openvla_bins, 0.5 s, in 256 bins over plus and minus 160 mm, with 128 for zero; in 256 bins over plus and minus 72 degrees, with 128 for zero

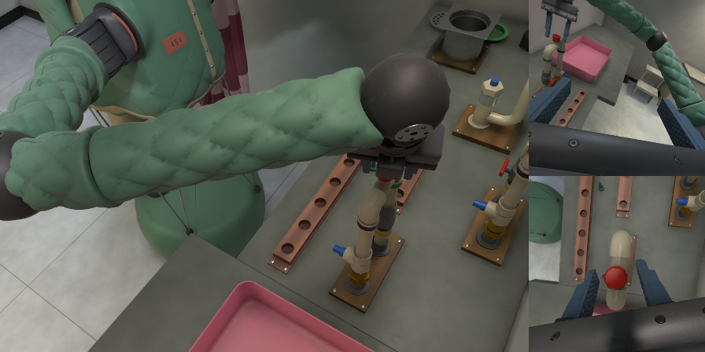R 179 -12 659, 17 33 93, 96 16 -23, 48. L 126 -433 814, -41 85 -32, -91 -38 17, 110. Base. Camera 817, -8 -63 -77

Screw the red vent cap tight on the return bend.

129 128 129 98 123 134 112 128 128 128 128 128 128 255 128 128 128
